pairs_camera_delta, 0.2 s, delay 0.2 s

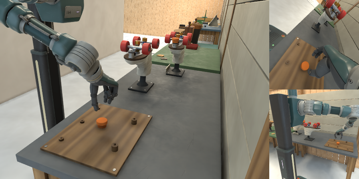R -118 51 734, -4 92 40, 47 -34 82, 51, tips 14 14 124, 24 79 125, 6 79 125, -10 40 66, -22 39 59. Base. Camera 1199, 5 -92 -40

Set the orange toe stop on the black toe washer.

position x=-2 y=+18 z=+5 rotation rx=-0.2 ry=-1.0 rz=-0.6 grip=-1 thumb thumb_x=+0 thumb_y=+0 thumb_z=+0 index index_x=+0 index_y=+0 index_z=+0 middle middle_x=+0 middle_y=-1 middle_z=+0 ring ring_x=+0 ring_y=+0 ring_z=+0 little little_x=+0 little_y=+0 little_z=+0 | base forward=+0 left=+0 turn_left=+0.0
